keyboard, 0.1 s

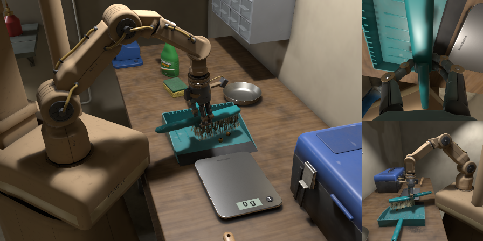R 46 604 896, 4 100 6, 48 3 -88, 29, tips 0 -22 121, 10 22 123, -10 22 123. Camera 1582, -1 56 83, 100 2 0

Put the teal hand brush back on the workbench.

> a7 r6 s13 q5 x15
